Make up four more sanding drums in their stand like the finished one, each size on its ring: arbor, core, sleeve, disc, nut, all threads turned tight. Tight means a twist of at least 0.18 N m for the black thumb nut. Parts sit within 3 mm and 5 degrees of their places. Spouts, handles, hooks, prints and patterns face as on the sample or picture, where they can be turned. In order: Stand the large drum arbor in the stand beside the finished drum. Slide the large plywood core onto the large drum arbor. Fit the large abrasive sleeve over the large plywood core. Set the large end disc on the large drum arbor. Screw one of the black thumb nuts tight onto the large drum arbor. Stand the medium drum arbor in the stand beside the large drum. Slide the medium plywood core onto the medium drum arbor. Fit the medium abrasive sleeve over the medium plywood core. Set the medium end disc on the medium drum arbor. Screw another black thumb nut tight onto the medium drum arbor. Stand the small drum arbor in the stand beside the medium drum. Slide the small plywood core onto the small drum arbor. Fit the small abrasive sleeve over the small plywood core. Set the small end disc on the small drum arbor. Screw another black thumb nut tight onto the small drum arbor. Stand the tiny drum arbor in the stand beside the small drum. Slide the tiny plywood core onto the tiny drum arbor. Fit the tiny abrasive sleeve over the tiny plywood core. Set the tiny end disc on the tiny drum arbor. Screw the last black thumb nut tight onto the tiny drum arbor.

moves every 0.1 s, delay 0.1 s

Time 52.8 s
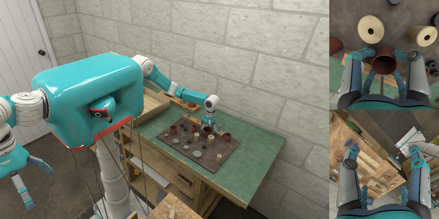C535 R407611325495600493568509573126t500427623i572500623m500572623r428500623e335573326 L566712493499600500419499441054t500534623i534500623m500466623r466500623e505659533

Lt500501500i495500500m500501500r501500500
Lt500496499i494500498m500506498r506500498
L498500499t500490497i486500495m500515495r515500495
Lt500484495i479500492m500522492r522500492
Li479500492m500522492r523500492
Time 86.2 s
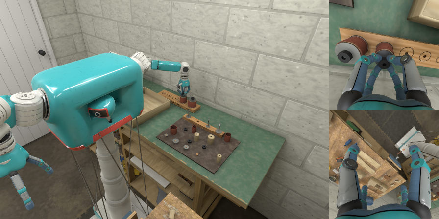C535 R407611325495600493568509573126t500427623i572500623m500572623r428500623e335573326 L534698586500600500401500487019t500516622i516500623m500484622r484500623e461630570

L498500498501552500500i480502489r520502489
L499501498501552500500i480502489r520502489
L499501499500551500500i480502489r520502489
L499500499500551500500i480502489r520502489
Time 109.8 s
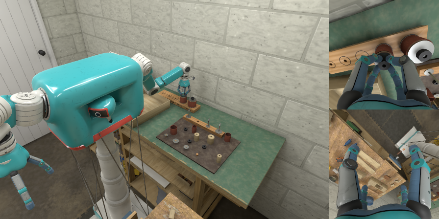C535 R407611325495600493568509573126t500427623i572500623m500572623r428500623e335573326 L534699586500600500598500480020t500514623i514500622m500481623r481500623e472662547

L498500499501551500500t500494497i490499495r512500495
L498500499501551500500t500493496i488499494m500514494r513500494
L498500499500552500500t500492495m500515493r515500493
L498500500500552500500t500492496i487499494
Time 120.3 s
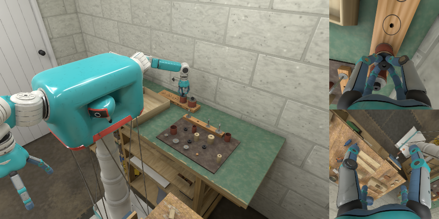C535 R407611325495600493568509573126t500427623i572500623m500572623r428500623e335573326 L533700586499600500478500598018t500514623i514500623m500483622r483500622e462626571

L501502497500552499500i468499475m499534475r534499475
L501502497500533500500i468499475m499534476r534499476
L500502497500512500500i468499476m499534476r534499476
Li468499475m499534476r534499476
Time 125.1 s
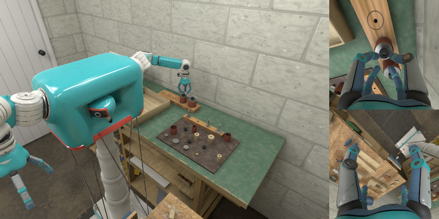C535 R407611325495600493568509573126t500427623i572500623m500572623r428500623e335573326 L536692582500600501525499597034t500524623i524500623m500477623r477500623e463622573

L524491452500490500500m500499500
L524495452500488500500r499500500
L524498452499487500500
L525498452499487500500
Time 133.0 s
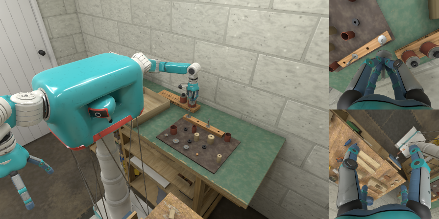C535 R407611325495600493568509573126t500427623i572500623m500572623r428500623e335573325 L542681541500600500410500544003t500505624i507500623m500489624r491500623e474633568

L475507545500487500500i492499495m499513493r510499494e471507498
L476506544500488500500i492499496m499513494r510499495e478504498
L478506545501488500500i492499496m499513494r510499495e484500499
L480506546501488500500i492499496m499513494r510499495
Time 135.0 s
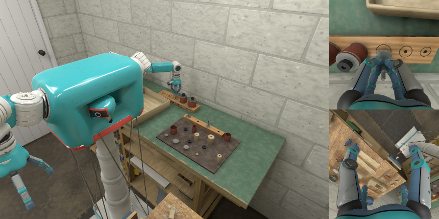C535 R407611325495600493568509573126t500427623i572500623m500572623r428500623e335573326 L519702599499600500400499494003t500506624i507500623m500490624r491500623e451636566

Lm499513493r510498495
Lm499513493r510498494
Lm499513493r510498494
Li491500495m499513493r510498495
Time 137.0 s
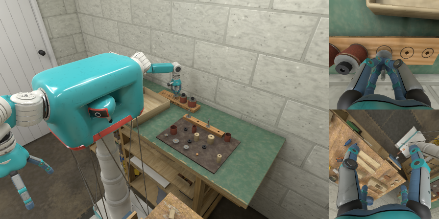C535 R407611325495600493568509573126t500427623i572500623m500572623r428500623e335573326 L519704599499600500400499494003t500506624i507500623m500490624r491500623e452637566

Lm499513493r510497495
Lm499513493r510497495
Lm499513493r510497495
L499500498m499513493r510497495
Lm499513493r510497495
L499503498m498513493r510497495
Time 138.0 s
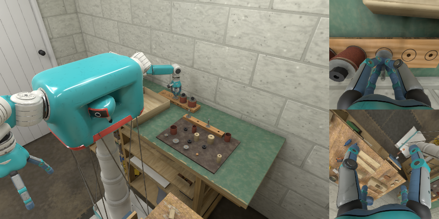C535 R407611325495600493568509573126t500427623i572500623m500572623r428500623e335573326 L519708599499600500400499494003t500506624i507500623m500490624r491500623e452639565

L499503498i491499495m498513493r510497495
L499502498i491499495m498513493r510497495
Li491499495m498513493r509497495
Lt499494497i491499495m498513493r510497495
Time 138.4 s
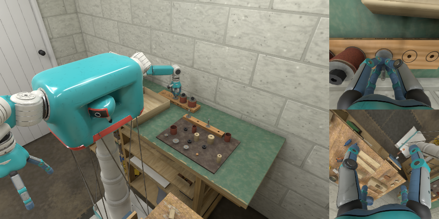C535 R407611325495600493568509573126t500427623i572500623m500572623r428500623e335573326 L519709599499600500400499494003t500506624i507500623m500490624r491500623e453639565

Li491499495m498513493r510497495
Li491499495m498513493r510497495
Lt500497499i495500498m499507497r505498498
Lt500499500i499500500m500500501r501500500
Lt500501500i502500500m500498500r499500500
Lt500502499i503500499m500497499r497500499
L499494498t500504499i504500499m500496499r496500499
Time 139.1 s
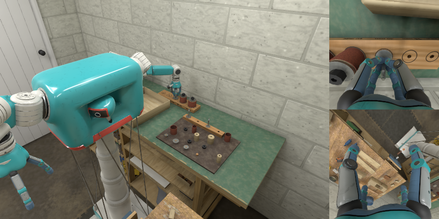C535 R407611325495600493568509573126t500427623i572500623m500572623r428500623e335573326 L519709599499600500400499494005t500507625i508500624m500488625r490500624e453639565

L499482498t500510499i508500500m500493499r492500499
L501471494t500519498i515500500m500486499r485500500
L503466486t500522499i522500500m500480499r478500500
L508469474t500517500m500483500
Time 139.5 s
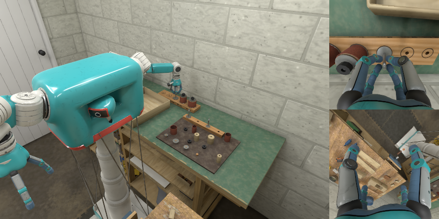C535 R407611325495600493568509573126t500427623i572500623m500572623r428500623e335573326 L519702598499600500400499494022t500517623i516500623m500482623r483500623e451636566

L514479460m500489500r489500500
L518488451
L519495447
L518498447
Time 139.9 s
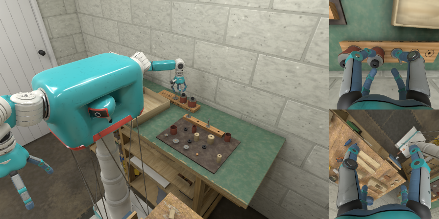C535 R407611325495600493568509573126t500427623i572500623m500572623r428500623e335573326 L525691583500600501400500494054t500534623i533500623m500466623r466500623e452635567

L519499447
L519500448
L519500448
L519500448e537517489
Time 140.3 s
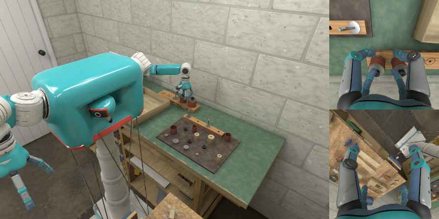C535 R407611325495600493568509573126t500427623i572500623m500572623r428500623e335573326 L534691560500600501400500494055t500534623i534500623m500465623r466500623e460640565

L519499447e539510491
L519500447e541502494
L519500448e542504490
L519500448e543502488
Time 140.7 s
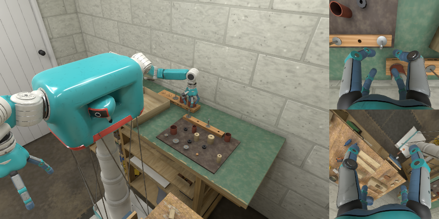C535 R407611325495600493568509573126t500427623i572500623m500572623r428500623e335573326 L542691541500600501400500494055t500534623i534500623m500465623r466500623e475644562

L519500447e544498487
L518500448
L519499448e542502478
L519500449e541498477
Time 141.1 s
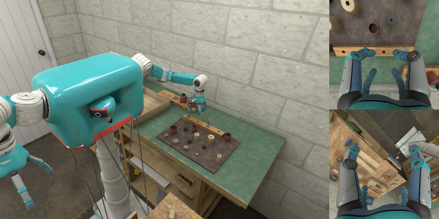C535 R407611325495600493568509573126t500427623i572500623m500572623r428500623e335573326 L552691515500600501400500494055t500534623i534500623m500465623r466500623e493645555

L519501449e538502472
L518504448
L518508448
L517514453
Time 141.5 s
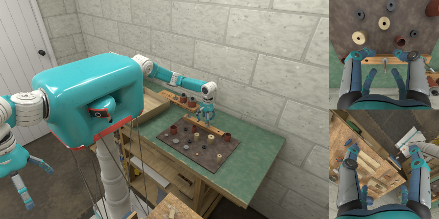C535 R407611325495600493568509573126t500427623i572500623m500572623r428500623e335573326 L561692493499600501400499494055t500534623i534500623m500465623r466500623e510647542

L514520462
L508522474
L503519487
L500514495
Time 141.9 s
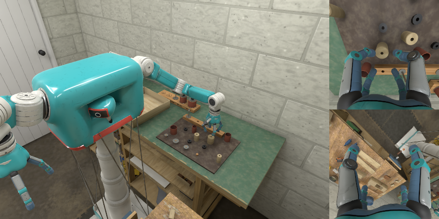C535 R407611325495600493568509573126t500427623i572500623m500572623r428500623e335573326 L568699476499600501400499494055t500534623i534500623m500465623r466500623e518652527

L499509498
L498505499
hold
L498501499
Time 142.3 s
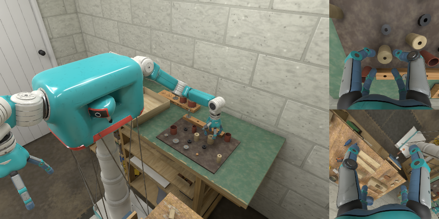C535 R407611325495600493568509573126t500427623i572500623m500572623r428500623e335573326 L568704475499600500400499495055t500534623i534500623m500465623r466500623e518653526

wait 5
L498500500
hold
hold
hold
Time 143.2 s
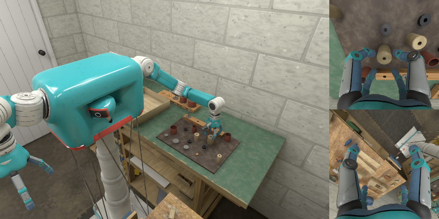C535 R407611325495600493568509573126t500427623i572500623m500572623r428500623e335573326 L568704475499600500400499495055t500534623i534500623m500465623r466500623e517653526

L498507499
L498515500
L498516500
L498512500
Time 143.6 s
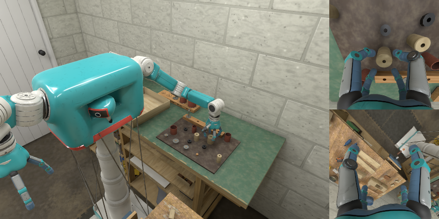C535 R407611325495600493568509573126t500427623i572500623m500572623r428500623e335573326 L568708475499600500400499495055t500534623i534500623m500465623r466500623e517654525

L498508499
L498505499
L498503499
L498502499
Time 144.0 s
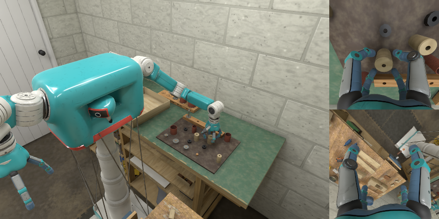C535 R407611325495600493568509573126t500427623i572500623m500572623r428500623e335573326 L568711476499600500400499495055t500534623i534500623m500465623r466500623e516655525

hold
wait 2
L499500499t500494499i496500500m500505500r505500500
Lt500494499
Lt500495500i496500500
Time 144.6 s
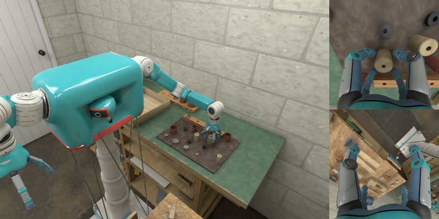C535 R407611325495600493568509573126t500427623i572500623m500572623r428500623e335573326 L568712476499600500400499495055t500534623i534500623m500465623r466500623e516656525

Lt500496500i496500500m500504500r505500500
Lt500496500i496500500m500504500r505500500
Lt500496500i496500500m500504500
Lt500496500i496500500m500504500r505500500
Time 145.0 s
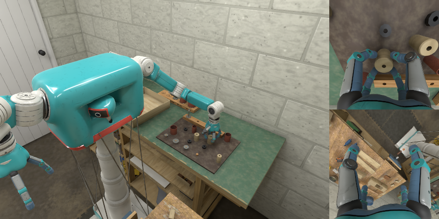C535 R407611325495600493568509573126t500427623i572500623m500572623r428500623e335573326 L568712475499600500400499495042t500526623i528500623m500471623r472500623e516656525

Lt500496500i496500500m500504500r505500500
Lt500501500i496500500m500500501
Lt500498499i497500499m500504499r504500499
Lt500493497i490500496m500511496r510500496
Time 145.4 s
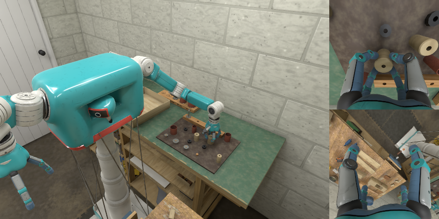C535 R407611325495600493568509573126t500427623i572500623m500572623r428500623e335573326 L568711475499600500400499495037t500524623i526500623m500474623r475500623e516655525

Lt500488495i485500493m500517493r516500493
L498494500i484500493r516500492
L497482501i485500494r516500493
L494470508
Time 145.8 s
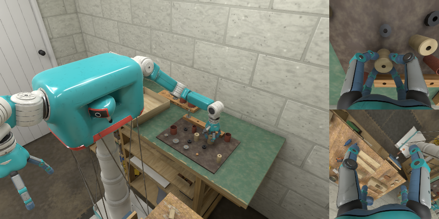C535 R407611325495600493568509573126t500427623i572500623m500572623r428500623e335573326 L568711476499600500400499495034t500523622i524500622m500475623r477500623e516655525

L490462519
L486464529
L482470538
L480478544
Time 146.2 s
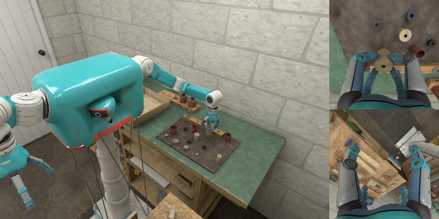C535 R407611325495600493568509573126t500427623i572500623m500572623r428500623e335573326 L565696484500600500400500494034t500523622i524500622m500475623r477500623e514650534

L480485546
L479489547
L479492547
L479493547
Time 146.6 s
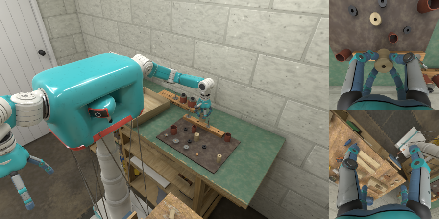C535 R407611325495600493568509573126t500427623i572500623m500572623r428500623e335573326 L557689502500600500400500494034t500523622i524500622m500475623r477500623e503642552

L479493548
L479493548
L479493549
L479493549
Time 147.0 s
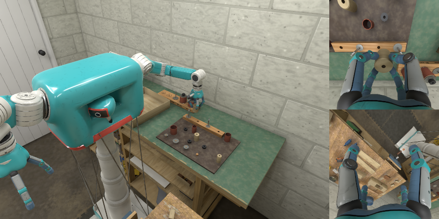C535 R407611325495600493568509573126t500427623i572500623m500572623r428500623e335573325 L548685526500600500400500494034t500523622i524500622m500475623r477500623e486636564

L479493548
L479493548
L479493548
L479493548
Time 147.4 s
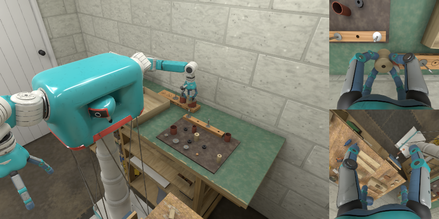C535 R407611325495600493568509573126t500427623i572500623m500572623r428500623e335573325 L539681549500600500400500494034t500523622i524500622m500475623r477500623e468630570

L480492548e482495502
L480493549e487505498
L479494548e491506497
L479497548e496501499
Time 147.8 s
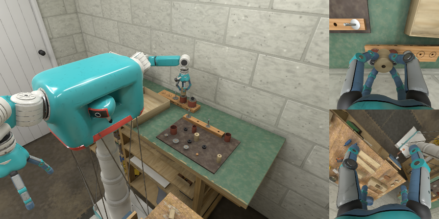C535 R407611325495600493568509573126t500427623i572500623m500572623r428500623e335573326 L530678571500600500400500494034t500523622i524500622m500475623r477500623e456627571

L479501548e502506498
L481509544e507510497
L485517534500501500500
L490520522
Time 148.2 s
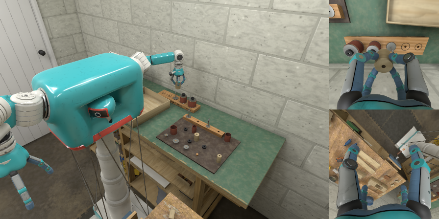C535 R407611325495600493568509573126t500427623i572500623m500572623r428500623e335573326 L522678590500600500400500494034t500523622i524500622m500475623r477500623e450628569

L494519510
L498513502
L499508498
L499504497
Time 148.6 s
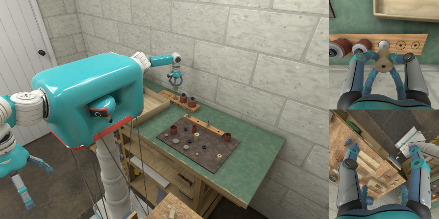C535 R407611325495600493568509573126t500427623i572500623m500572623r428500623e335573326 L519686599499600500400499495034t500523622i524500622m500475623r477500623e449630568

L499502498
L499501498t500490496m501516493
hold
hold
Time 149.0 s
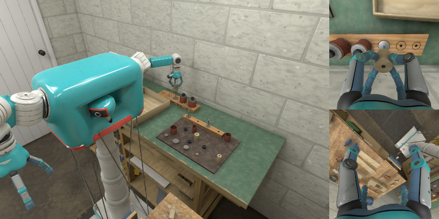C535 R407611325495600493568509573126t500427623i572500623m500572623r428500623e335573326 L519687599499600500400499495034t500523622i524500622m500475623r477500623e450631568

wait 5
L499501497
hold
hold
hold
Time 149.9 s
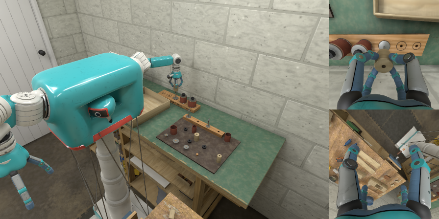C535 R407611325495600493568509573126t500427623i572500623m500572623r428500623e335573326 L519688599499600500400499495034t500523622i524500622m500475623r477500623e450631568

L499501499
L498502499
L498503499
L498504498
L499504498
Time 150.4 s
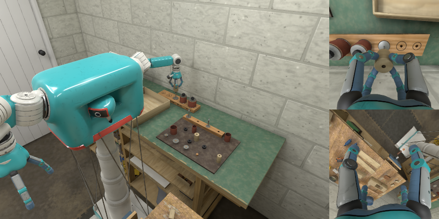C535 R407611325495600493568509573126t500427623i572500623m500572623r428500623e335573326 L519688599499600500400499495034t500523622i524500622m500475623r477500623e450631568

L499504498
L499503498
L498503499
hold
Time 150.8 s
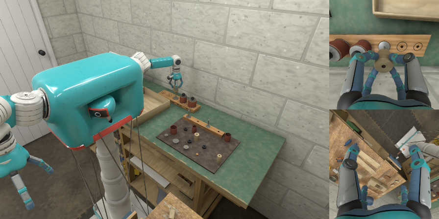C535 R407611325495600493568509573126t500427623i572500623m500572623r428500623e335573326 L519690599499600500400499495034t500523622i524500622m500476623r477500623e450632568

L499500498i485501494m501516493r515501493
Li485501494m501516493r515501493
Li485501494m501516493r515501493
L499502498i485501494m501516493r515501493
L499510498i485501494m501516493r515501493
L498520498i485501494m501516493r515501493
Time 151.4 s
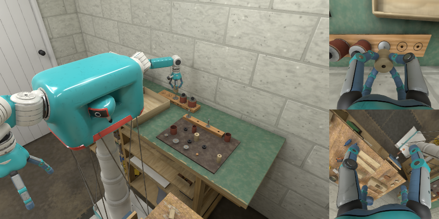C535 R407611325495600493568509573126t500427623i572500623m500572623r428500623e335573326 L519690599499600500400499495034t500523622i524500622m500476622r477500622e450632568

L498527498i485501494m501515493r515501494
L499529498i485501494m501515493r515501494
L499523498i485501494m501515494r515501494
L499515498i485502494m501515494r515502494
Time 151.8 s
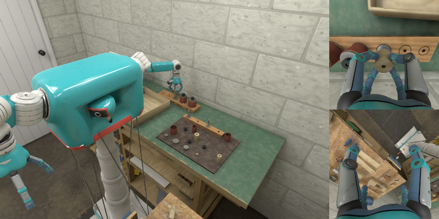C535 R407611325495600493568509573126t500427623i572500623m500572623r428500623e335573326 L519701599499600500400499495034t500523622i524500622m500476622r477500622e451637566

L498508498i485502494m501515494r515502494
L498504498i485502494m501515494r515502494
Li485502494m501515494r515502494
Li485502494m501516494r515502494
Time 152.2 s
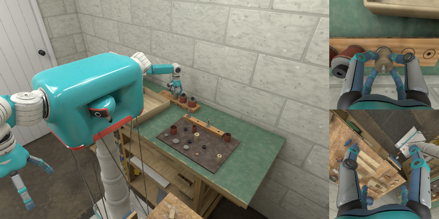C535 R407611325495600493568509573126t500427623i572500623m500572623r428500623e335573326 L519705599499600500400499495034t500523622i524500622m500475622r477500622e452639565

L499501498i485502494m501516494r515502494
Li485502494m501516494r515502494
Lt500493498i489501496m501512496r512501496
L499500498t500497499i496500499m500504499r504500499
Lt500501500i501500500m500499500r499500500
Lt500502500i502500500m500498500r498500500
L498498498t500503500i503500500m500497500r497500500
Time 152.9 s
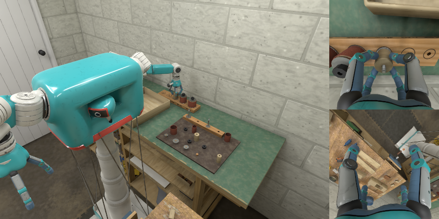C535 R407611325495600493568509573126t500427623i572500623m500572623r428500623e335573326 L519705599499600500400499495036t500524623i525500623m500474623r476500623e452639565

L498488498t500504500i504500500m500496500r496500500
L499477496t500510500i509500500m500491500r490500500
L501473484t500509500
L502475470t500507500
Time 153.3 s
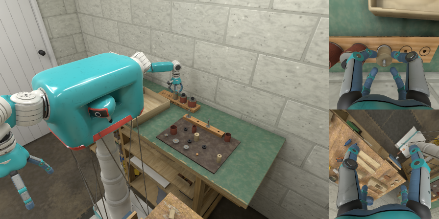C535 R407611325495600493568509573126t500427623i572500623m500572623r428500623e335573326 L519700599499600500400499495046t500529623i530500623m500470623r471500623e451636566

L503483457
L503491448
L502497444i501500500r499500500
L500500444
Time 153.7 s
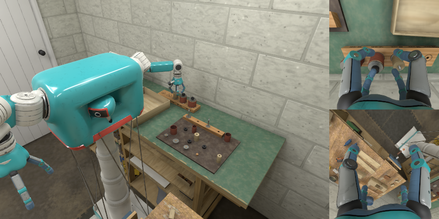C535 R407611325495600493568509573126t500427623i572500623m500572623r428500623e335573326 L521692582499600500400500495058t500536623i535500623m500464623r465500623e447636565

L499502444
L498503444
L497503445e514520491
L495503445
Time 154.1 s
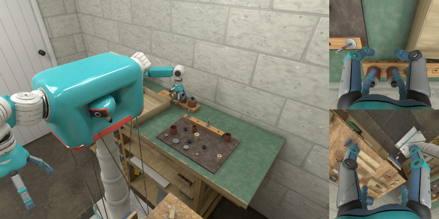C535 R407611325495600493568509573126t500427623i572500623m500572623r428500623e335573326 L521693555500600501400500495059t500536623i536500623m500464623r464500623e447642562

L494503445
L493503445
L492503445e521506499
L490504445e526496507
